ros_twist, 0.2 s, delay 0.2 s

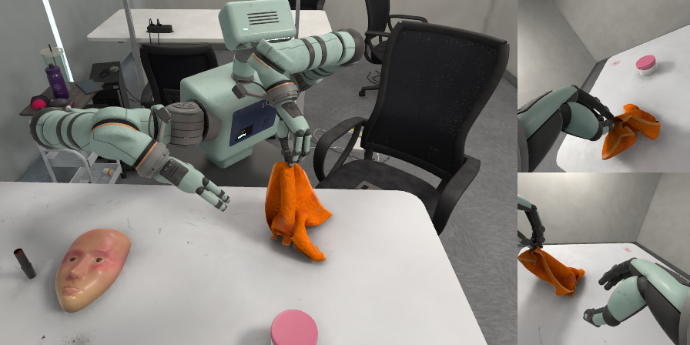R 425 -376 140, 4 57 -82, 100 0 5, 44, tips 13 11 104, 18 67 105, 4 68 105. L 460 -210 156, 10 -21 -97, -99 2 -11, 0, tips 14 -37 103, 19 -48 105, 4 -41 103. Camera 881 -682 603, -59 54 -61, 68 73 0

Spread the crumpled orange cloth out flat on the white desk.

right_twist: {linear: {x: 0.000, y: 0.000, z: 0.000}, angular: {x: 0.00, y: 0.00, z: 0.00}}
right_gripper: {position: 0.044}
right_thumb: {thumb_x: 0.000, thumb_y: 0.000, thumb_z: 0.000}
right_index: {index_x: 0.000, index_y: 0.000, index_z: 0.000}
right_middle: {middle_x: 0.000, middle_y: 0.000, middle_z: 0.000}
left_twist: {linear: {x: 0.039, y: 0.039, z: 0.149}, angular: {x: 0.12, y: -0.10, z: -0.25}}
left_gripper: {position: 0.000}
left_thumb: {thumb_x: 0.000, thumb_y: 0.000, thumb_z: 0.000}
left_index: {index_x: 0.000, index_y: 0.000, index_z: 0.000}
left_middle: {middle_x: 0.000, middle_y: 0.000, middle_z: 0.000}
